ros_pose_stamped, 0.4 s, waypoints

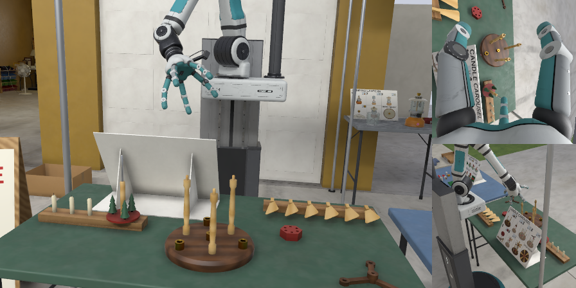R 430 -121 409, 58 41 -70, 59 -81 1, 158, tips 0 -90 147, 86 -28 147, 53 73 147, -53 73 147, -86 -28 147. Base. Camera 1663 13 529, -97 -4 -22, -5 100 3
pose: {position: {x: 0.4295, y: -0.1213, z: 0.4089}, orientation: {x: -0.876, y: -0.290, z: -0.369, w: 0.114}}
gripper: {position: 0.1581}
thumb: {thumb_x: 0.0000, thumb_y: -0.0899, thumb_z: 0.1467}
index: {index_x: 0.0855, index_y: -0.0278, index_z: 0.1467}
middle: {middle_x: 0.0528, middle_y: 0.0728, middle_z: 0.1466}
ring: {ring_x: -0.0528, ring_y: 0.0728, ring_z: 0.1466}
little: {little_x: -0.0855, little_y: -0.0278, little_z: 0.1467}
base: {forward: 0.0000, left: 0.0000, turn_left: 0.000}

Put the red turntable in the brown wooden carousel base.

pose: {position: {x: 0.4294, y: -0.1211, z: 0.4090}, orientation: {x: -0.876, y: -0.290, z: -0.369, w: 0.114}}
thumb: {thumb_x: 0.0000, thumb_y: -0.0898, thumb_z: 0.1467}
index: {index_x: 0.0855, index_y: -0.0279, index_z: 0.1467}
middle: {middle_x: 0.0528, middle_y: 0.0727, middle_z: 0.1467}
little: {little_x: -0.0855, little_y: -0.0279, little_z: 0.1467}
base: {forward: 0.0712, left: 0.0489, turn_left: -0.072}
